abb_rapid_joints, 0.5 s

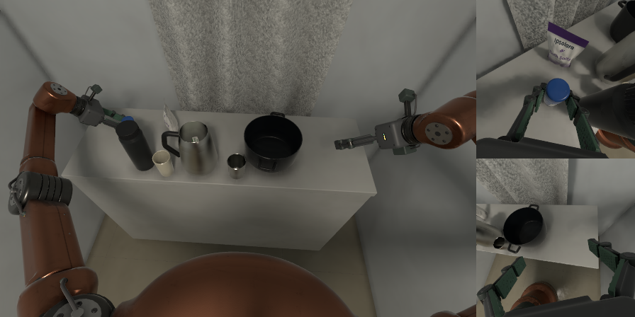R joints 45 83 -19 110 -93 77 16, 561 -318 293, 54 21 -82, 36 -93 0, 138. L joints 57 54 -20 26 -90 85 -83, 731 488 118, 34 -50 -80, -83 -56 0, 47. Torso joints 473. Camera 73 4 848, 58 4 -81, 6 -100 0
T_ROB_R: MoveAbsJ [44.9,82.9,-18.7,109.7,-92.9,77.2,15.6], vmax, fine, tool0;
T_ROB_R: g_MoveTo 138.0;
T_ROB_L: MoveAbsJ [56.7,54.1,-20.4,25.7,-89.9,84.7,-83.2], vmax, fine, tool0;
T_ROB_L: g_MoveTo 46.8;
Set_torso [473.1];

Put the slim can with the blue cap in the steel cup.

T_ROB_R: MoveAbsJ [44.6,83.2,-18.5,109.9,-92.7,77.1,15.6], vmax, fine, tool0;
T_ROB_L: MoveAbsJ [57.8,56.9,-20.6,31.2,-89.7,86.6,-76.7], vmax, fine, tool0;
T_ROB_L: g_MoveTo 37.4;
